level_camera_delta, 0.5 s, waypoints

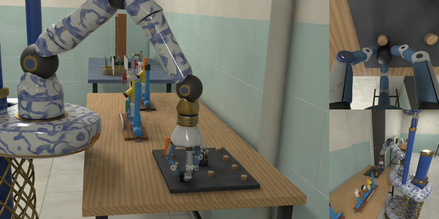R 74 463 1083, 0 100 0, 94 0 -35, 31, tips 0 -23 146, 20 12 147, -20 12 147. Base. Camera 1259, 1 25 97, 100 -3 0

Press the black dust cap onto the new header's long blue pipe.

R500490501500500500478t500523488i470482480m530483480
